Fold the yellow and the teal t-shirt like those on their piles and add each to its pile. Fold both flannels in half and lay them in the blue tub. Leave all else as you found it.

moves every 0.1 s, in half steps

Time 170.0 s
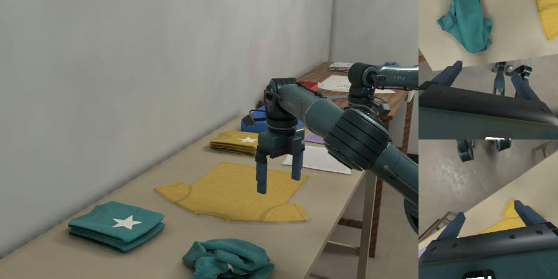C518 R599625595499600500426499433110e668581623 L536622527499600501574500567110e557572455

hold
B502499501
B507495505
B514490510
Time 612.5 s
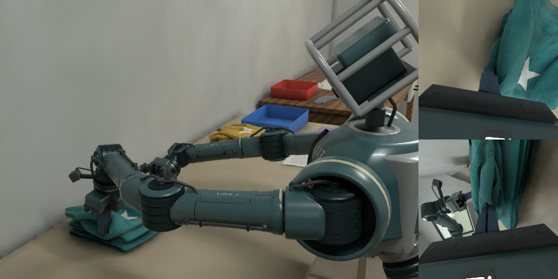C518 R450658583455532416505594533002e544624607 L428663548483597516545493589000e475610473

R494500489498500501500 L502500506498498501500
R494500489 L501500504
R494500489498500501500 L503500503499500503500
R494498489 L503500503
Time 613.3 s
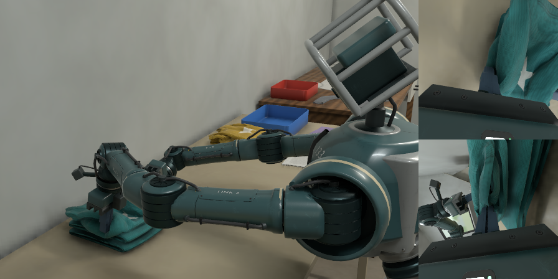C518 R447657579456529415504595531002e542625604 L429663549482597514545495589000e475609476

R499500498
hold
hold
R500500500
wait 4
L498484494502500499500
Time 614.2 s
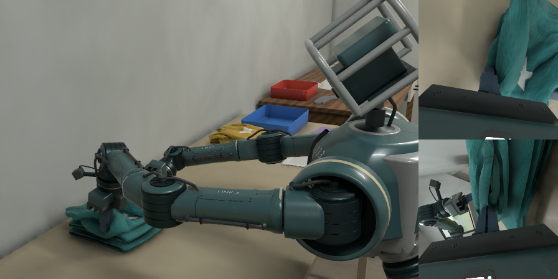C518 R447657579456529415504595531002e542625603 L429662549482597514545495589000e475609476

L497466491504500499510
L496452493504500499508e496474489
L499448503503500497513e502470499
L505444513503500497500e504470507
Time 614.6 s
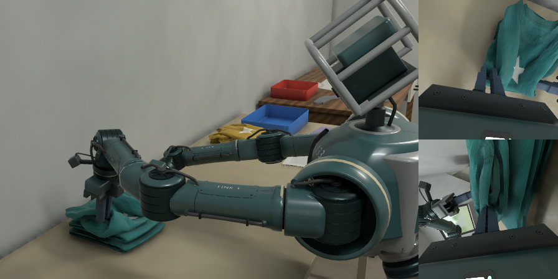C518 R447657579456529415504595531002e542624603 L429652548483597517545492589015e475605474

L508444523506502498514
L509456533506502498500
L512472542508502497506
L518486553510502499500
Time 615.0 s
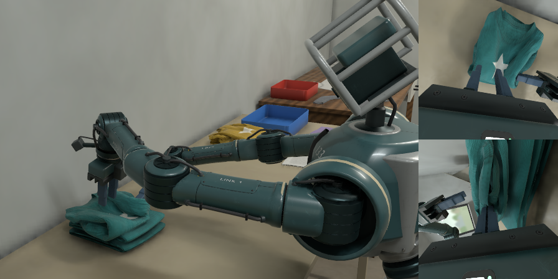C518 R447658579456529415504595531002e542625603 L431644556485596522546487588030e476601479

L521490561510502499505
L521496562510502499500
L522498564510502499500
L518504557506502500500
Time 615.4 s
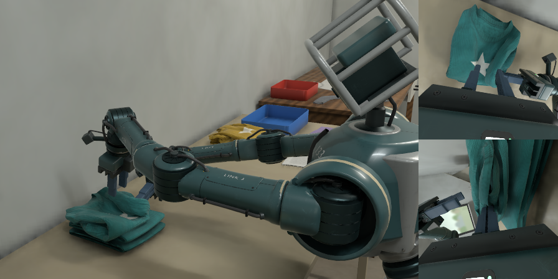C518 R447657579456529415504595531002e542625603 L435643570486595529547480586035e480601488

L514512548503500503500
L514522540
L511524532501500502500
L505516521
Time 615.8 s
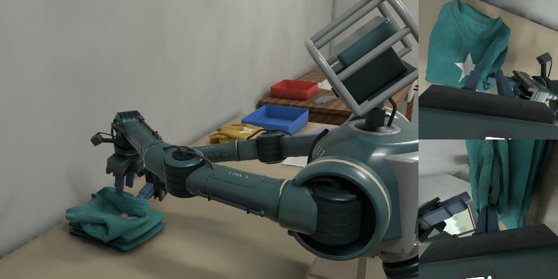C518 R447657579456529415504595531002e542625603 L438647578485594530547480586035e484603497

hold
hold
hold
hold
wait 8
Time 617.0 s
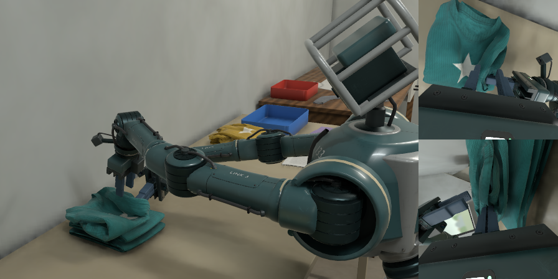C518 R447657579456529415504595531002e542625603 L438647578485594530547480586035e485603498

hold
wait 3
Re507508508 L500510500
L499518498
L499522498499500503500
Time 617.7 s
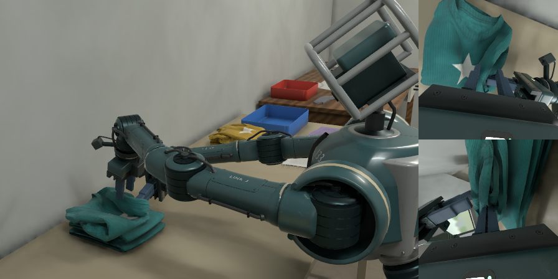C518 R447658579456529415504595531002e542626604 L438650578485594530547480586035e485605497

L499520498497500503500
L501522497
L499520498498498501500
L497512499
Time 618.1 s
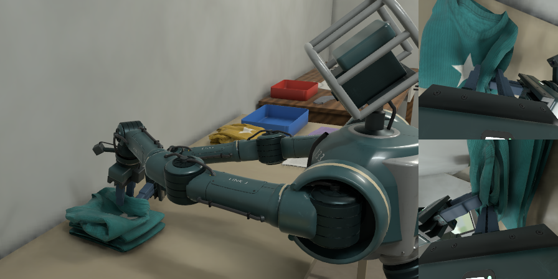C518 R447657579456529415504595531002e542626604 L438654577483594528547483587035e485607497

L500504500498500501500
hold
hold
L500500500500500500493
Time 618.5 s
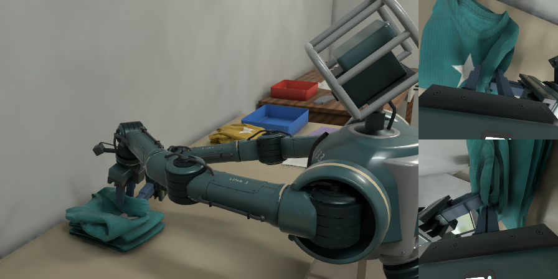C518 R447657579456529415504595531002e542626604 L438654577483595527547483587034e485607498

L501500502
hold
L501498502
L500498500500500500493
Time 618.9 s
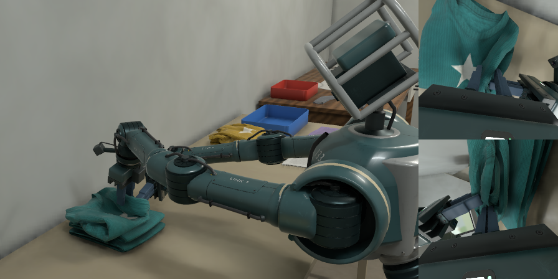C518 R447657579456529415504595531002e542626604 L438654578483595527547483587024e485607498

hold
L501500502
hold
hold
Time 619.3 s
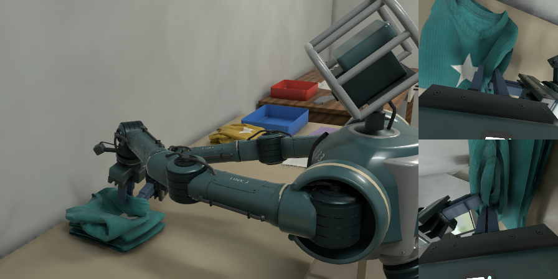C518 R447657579456529415504595531002e542626604 L438654578483595527547483587021e486607498

hold
L500500500500500500493
hold
hold
hold
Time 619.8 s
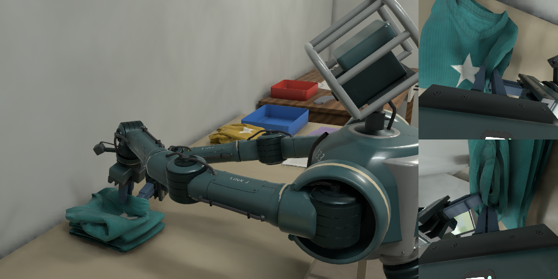C518 R447657579456529415504595531002e542626604 L438654578483595527547483587014e486607498

L501498502500500500494
hold
hold
hold
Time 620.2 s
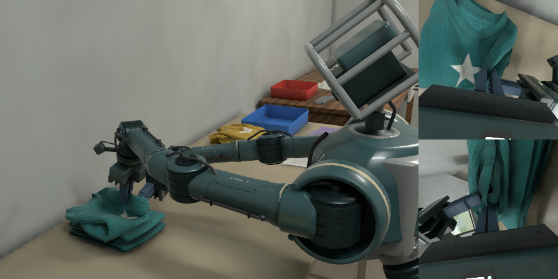C518 R447657579456529415504595531002e542626604 L438654578483595527547483587007e486607499

L500500500500500500495
L501500502
hold
hold
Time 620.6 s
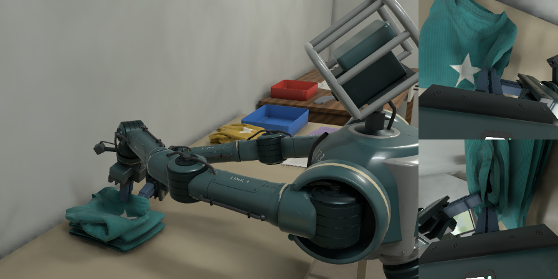C518 R447657579456529415504595531002e542626604 L438654578483595527547483587005e486607499

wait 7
L500496500
L501492502503500501500
L501490504503500503500
L501488504
